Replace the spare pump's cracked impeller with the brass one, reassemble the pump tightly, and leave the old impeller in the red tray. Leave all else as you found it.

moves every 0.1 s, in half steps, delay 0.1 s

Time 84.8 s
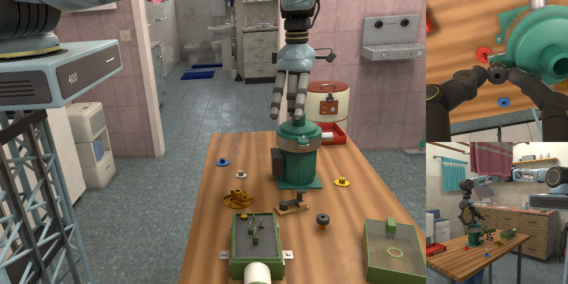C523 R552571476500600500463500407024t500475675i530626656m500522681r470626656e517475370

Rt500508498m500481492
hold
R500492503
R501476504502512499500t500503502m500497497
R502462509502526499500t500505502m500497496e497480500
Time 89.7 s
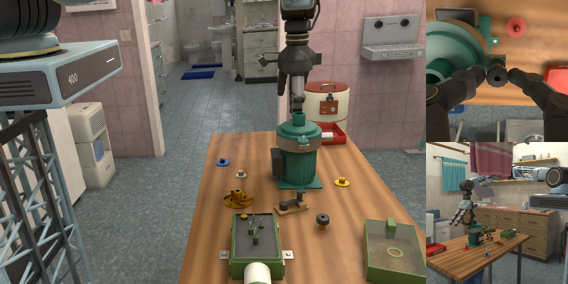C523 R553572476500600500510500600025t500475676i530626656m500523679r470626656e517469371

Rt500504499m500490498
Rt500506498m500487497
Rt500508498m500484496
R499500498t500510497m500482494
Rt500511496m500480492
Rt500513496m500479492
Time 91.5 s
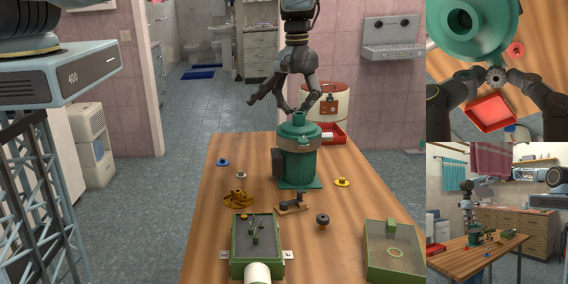C523 R552572476500600500409500542022t500475676i530626656m500521677r470626656e517474370

R500500500500420500500
R500500500500422500500t500503500m500497501e500510497
R500500500500422500500t500505500m500495502
R500500500500420500500t500507499m500493501e500510497
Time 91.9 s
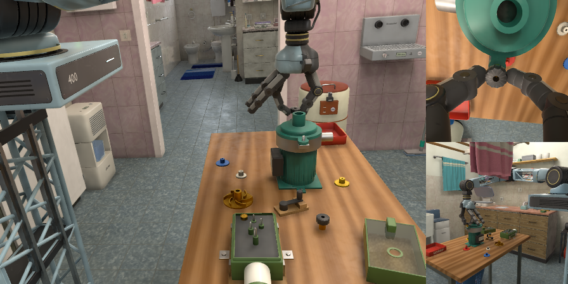C523 R552572476500600500401500484024t500475676i530626656m500522679r470626656e517476369

R500500500500420500500t500509499m500489499
R500500500500420500500t500509498m500486496e499506496
R500500500500420500500t500510497m500483493e499508496
R500502500500420500500e500512497
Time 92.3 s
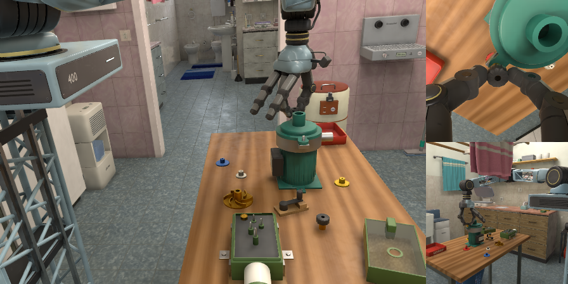C523 R553572476500600500428500431022t500477677i530626656m500522681r470626656e517477369

R500500500500428500500
R500494500500456500500t500501498m500496497
R499490498m500493495
R499492498t500502497m500492495
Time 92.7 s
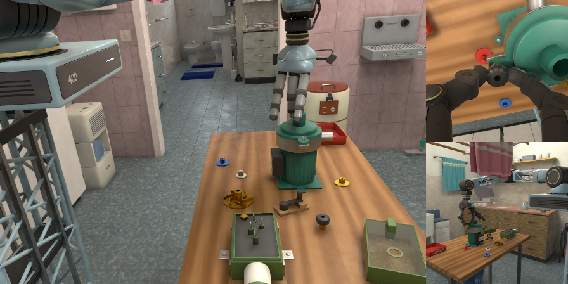C523 R553572476500600500462500407022t500476677i530626656m500522680r470626656e517477369

R500496500t500505496m500489494
Rt500508496m500487495
Rt500510497m500485496
R499496498500504500500e500504500
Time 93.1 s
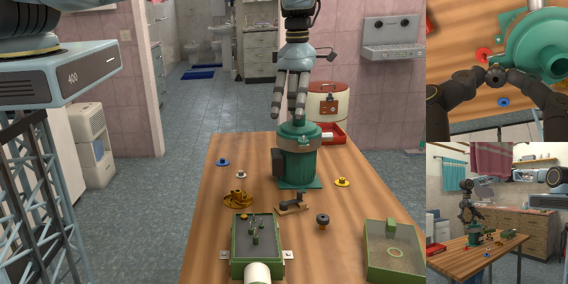C523 R553570476500600500462500407023t500475675i530626656m500520677r470626656e517477369

R500480500500514500500e499496498
R500466506500524500500e498482501
R502474524502532499500e507484520
R507498544500540500500e516498537
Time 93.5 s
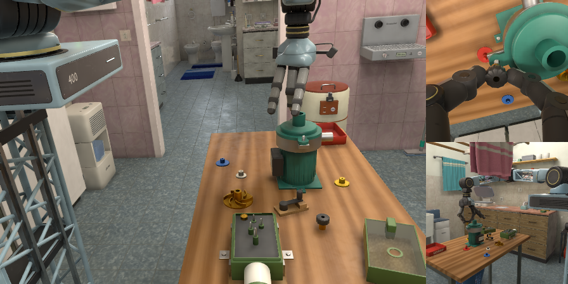C523 R553567476500600500454500411022t500475675i530626656m500521678r470626656e517475369

R509524553500554500500e522510550
R507538554499564498500e523516554
R506546550499568498500e521522553
R506550547499570498500e520528551
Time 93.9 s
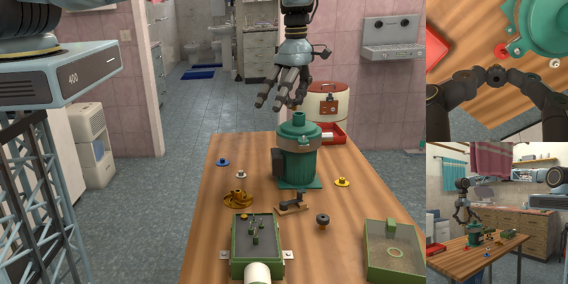C523 R554570487500600500424500435022t500475675i530626656m500521678r470626656e521476379

R508554546500570497500e518532548
R505556543500570497500e516532549
R505558540500572497500e513530546
R506560537500572500500e512532545
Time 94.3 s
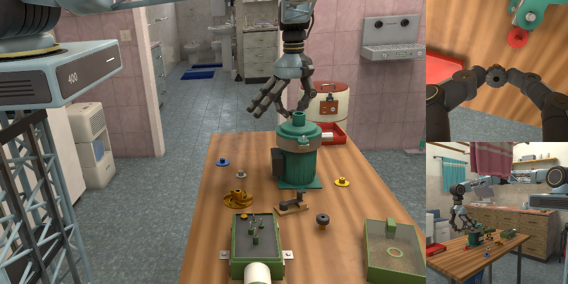C523 R556583498501600499401501490022t500475675i530626656m500521678r470626656e525484392

R503564534500572500500
R505566530499572498500
R502570524500574497500e505552530
R503568519500570497500e501560520
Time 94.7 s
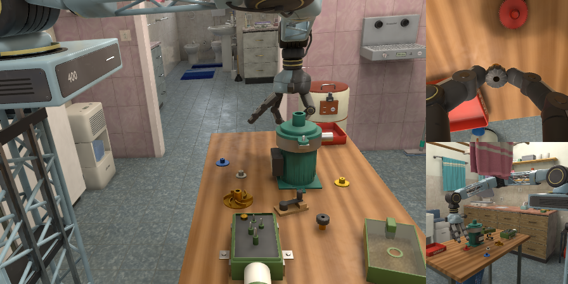C523 R556596504500600498407501537022t500475675i530626656m500521678r470626656e527490400

R499560508500554500500
R500546506500536500500
R500534500502518499500
R500522497
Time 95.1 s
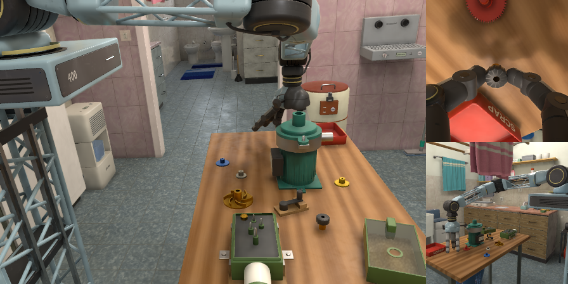C523 R557610507499600497431501573022t500475675i530626656m500521678r470626656e527500405

hold
hold
hold
R500500500
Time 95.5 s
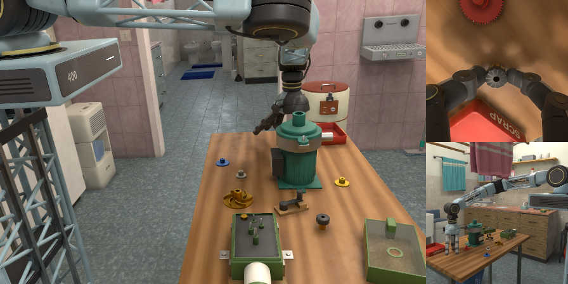C523 R557611507500600498432501573022t500475675i530626656m500521678r470626656e527501405

Rt500502501m500498500
Rt500501500m500499500
Rt500500499m500501500
Rt500500499
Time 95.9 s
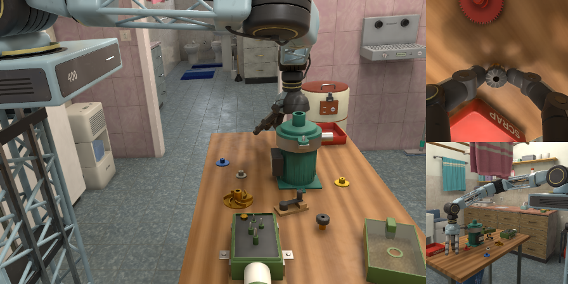C523 R557611507500600498431501573024t500474676i530626656m500522679r470626656e527501405

Rt500499499
Rm500500499
R500490500t500496500m500503500
R500460500500502500500t500492500m500510499e501480492
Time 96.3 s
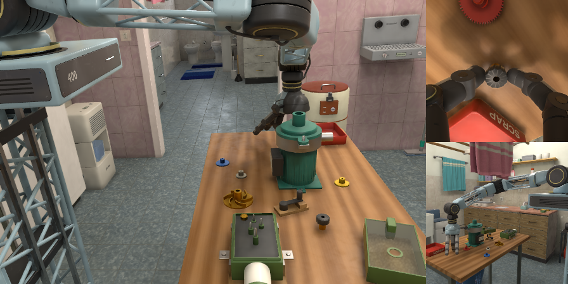C523 R557611507500600498431501573026t500473675i530626656m500522678r470626656e527501405

R500426497500506500500t500490501i500499501m500511500r500499501e501462486
R498402489500512500500t500493501m500508500
R498390476500516500500t500497500
R496390461500518500500e490440448
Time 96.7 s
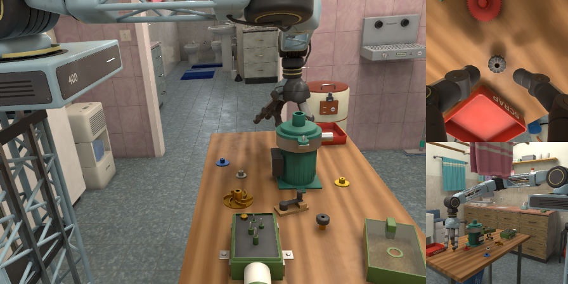C523 R557598506500600498435501576044t500465676i530625656m500532678r470626656e527493401

R494396447501518502500t500501500e484448435
R492408433501520502500e479444429
R490416421498520501500e473448423
R488424413501520502500e466448414
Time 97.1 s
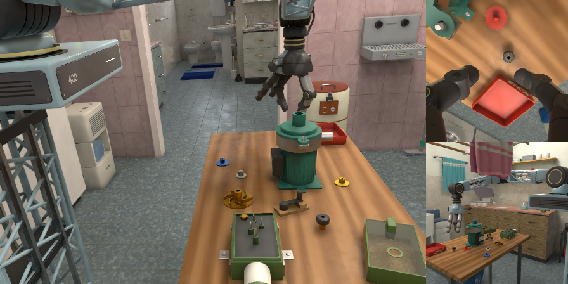C523 R555573493500600499447501585045t500465676i530625657m500533678r470625656e522476383

R489436401501518502500e460456410
R488448394498518501500e455462407
R487464393498520501500e450470408
R487492398501520502500e450488411
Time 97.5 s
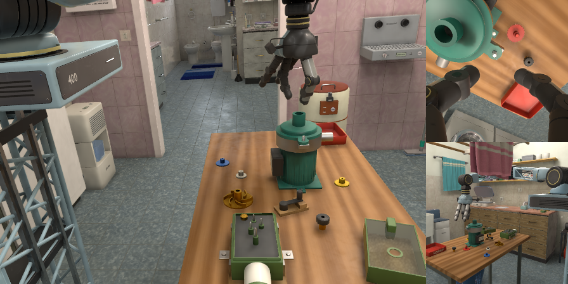C523 R553561475501600500458501591044t500465676i530625657m500533678r470625656e515469368

R490520411501516502500e459504427
R494542447e480518462
R498550486498502501500e502524496
R500544503e508522506
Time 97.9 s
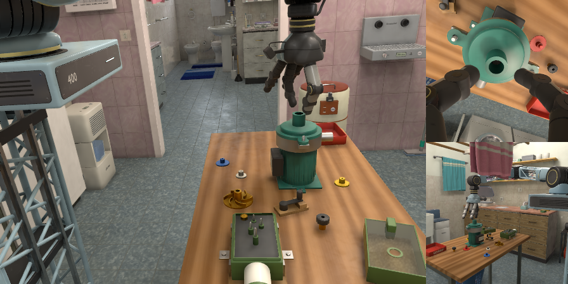C523 R551565457500600501468499595044t500465676i530625657m500533678r470625656e507471353

R498532501e505516503
R499516498
hold
hold
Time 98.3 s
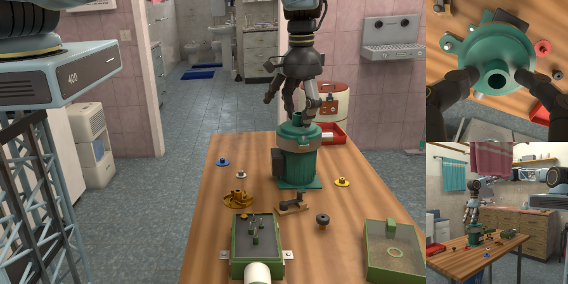C523 R551571457500600500468500595044t500465676i530625657m500533678r470625656e508473354

R500500500
Rt500502500m500498500
R500500500500502500500t500505500m500494500
Rt500509500m500491500
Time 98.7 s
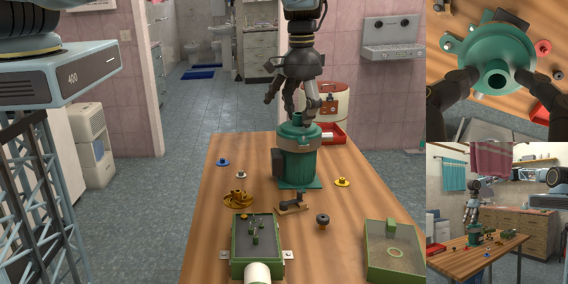C523 R551571457500600500468500595043t500466676i530625657m500532678r470625656e508473354

Rt500507500m500493500
Rt500512497i500496503m500482494r500496503
Rt500501500i500499500m500499500r500499500
Rt500511496i500498502m500483494r500498502
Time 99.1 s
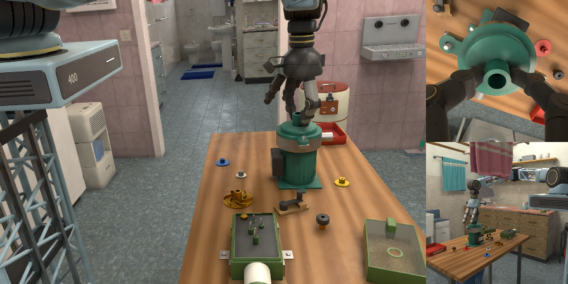C523 R551571457500600500469500595027t500473675i530622659m500524678r470622659e508473354

Rt500526489i500495504m500461481r500495504
R500496500t500540479i500493506m500443462r500493506
R500486500t500540478i500492506m500443461r500492506
R500472500t500540478i500492506r500492506
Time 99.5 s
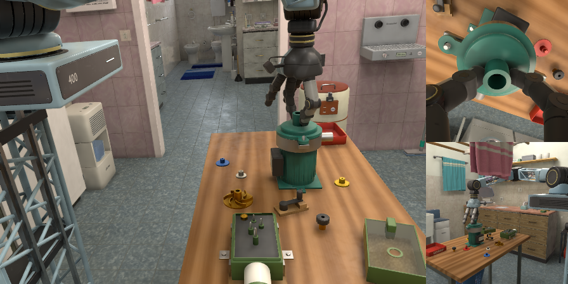C523 R551570457500600500469500595024t500476675i530617663m500522677r470617663e508472354

R500454500t500539479i500492505m500443461r500492506e493480495
R499446498i500492505r500492505
R499464498i500492505r500492505
R498486501i500492505r500492505
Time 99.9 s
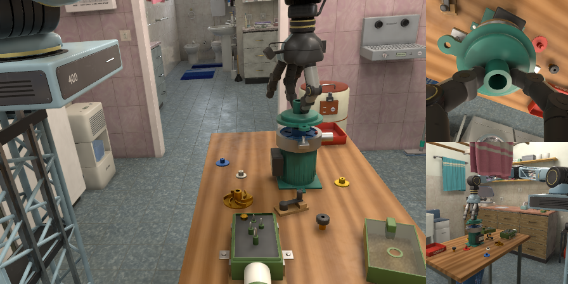C523 R551561457500600500469500595023t500476674i530608669m500523677r470608669e507467353

R500498503i500492505r500492505
Ri500492504r500492504
R505494493500504500500i500492504r500494503
R524478466500522500500
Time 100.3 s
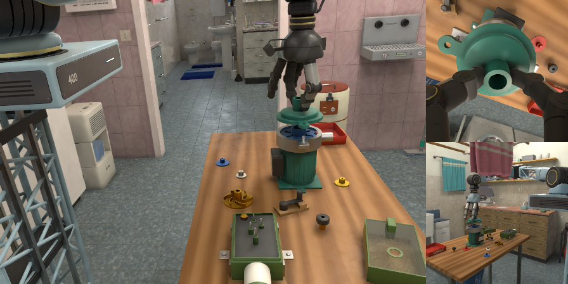C523 R551561457500600500469500595023t500476674i530599674m500523677r470599674e507467353

R544468438500540500500i500496502r500496502e474486467
R560482417503552500500e470498459
R565510407503556500500e472510458
R567532406500556500500e477518464
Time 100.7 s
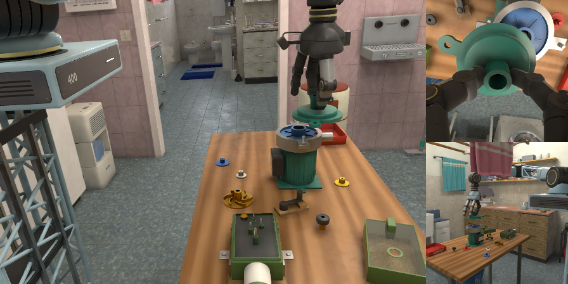C523 R563558441500600502505498600023t500476674i530595676m500523677r470595676e501466345

R564548411500556500500e485526473
R559566421502556499500e492534481
R551580430500556497500e495540485
R540594445500556497500e499548490
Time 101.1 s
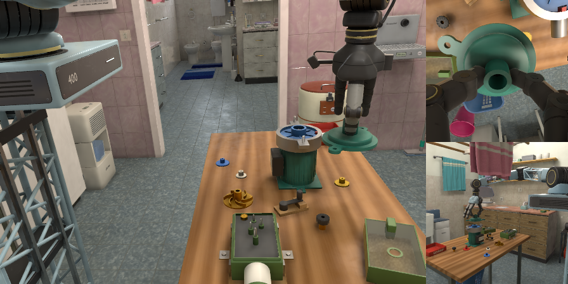C523 R575569425500600502541498591023t500476674i530595676m500523677r470595676e499471341

R529606460500554497500e503556495
R516614476500548497500e508562501
R507614489500540497500e510562505
R500600497499524498500e511556509
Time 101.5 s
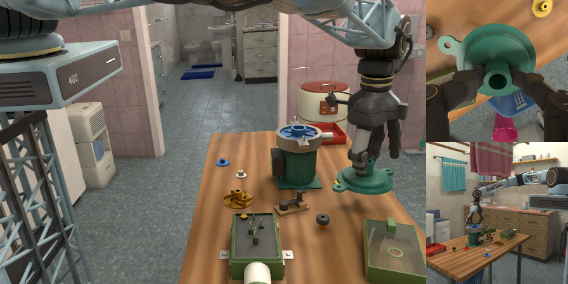C523 R581595417502600503574497567023t500476674i530595676m500523677r470595676e501486341

R498580501
R500550503
R498530501
R498512501
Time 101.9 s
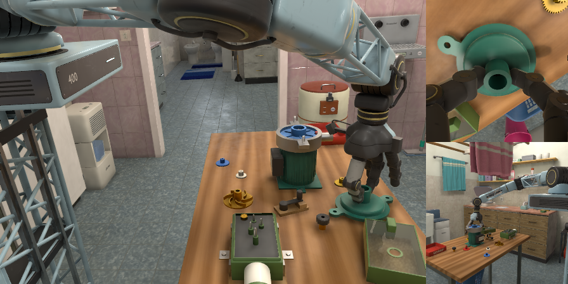C523 R581607417502600502577497564023t500476674i530595676m500523677r470595676e502493343

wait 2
Rt500537481m500444463
Rt500519493m500469487
Rt500499500m500499500
Rm500500501
Rm500500499
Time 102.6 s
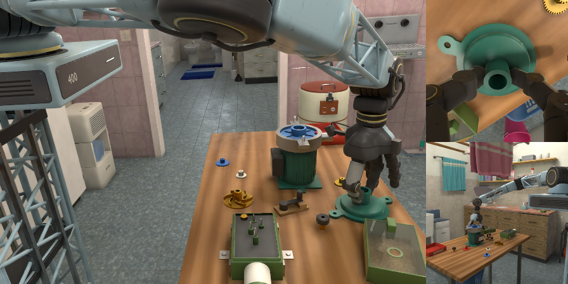C523 R581608417502600502577497564027t500474675i530595676m500525678r470595676e502493343

Rt500500499m500500499
Rt500499500m500500499
Rt500495500i500504498m500504500r500504498
R500494500t500489501i500516491m500510500r500516491
R500466500500498500500t500487501i500517491m500512500r500519489e495484491
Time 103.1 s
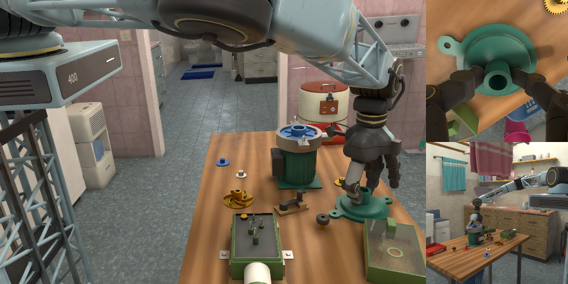C523 R581608417502600502577497564031t500473674i530595676m500526678r470595676e502493343

R498432501500492500500t500492501i500516490m500508500r500519488
R495408507500472500500i500515490m500503501r500515489e492452491
R492396515500454500500i500513490r500511491e491446492
R482398528500444503500m500499500r500508494e493442498
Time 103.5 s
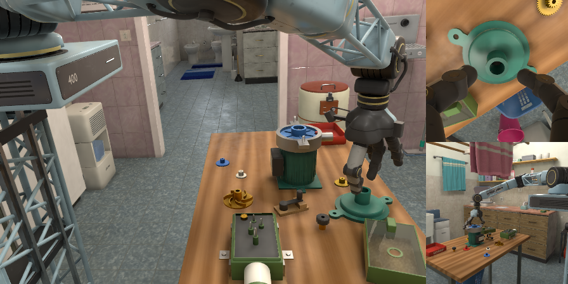C523 R580596418502600502570497571051t500462675i530615665m500537678r470616664e501486341

R471402540498442501500i500504496e497444505
R462412554498442501500i500504496r500502498e501450510
R452426564498442501500e507460518
R446444575498442501500e511472519
